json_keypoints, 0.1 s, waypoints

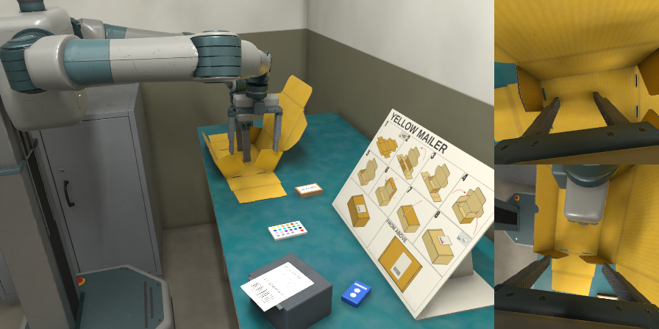R 607 -121 98, -9 0 -100, 100 -1 -9, 128. L 608 35 15, 0 0 -100, 0 -100 0, 84. Base. Camera 333 -1263 612, 19 88 -44, 97 -24 -5
{"right": {"points": [617.4, -121.4, 218.0, 533.4, -120.3, 104.8, 680.8, -121.5, 92.1]}, "left": {"points": [607.6, 34.7, 134.8, 608.0, -17.2, 14.8, 607.5, 86.4, 14.8]}, "base": [0.0, 0.0, 0.000]}

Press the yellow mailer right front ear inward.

{"right": {"points": [584.0, -120.0, 208.6, 501.8, -120.0, 94.1, 649.4, -121.1, 83.7]}, "left": {"points": [606.7, 36.0, 123.9, 606.4, -16.5, 4.2, 606.4, 87.4, 3.7]}, "base": [-0.1, 0.1, 0.001]}
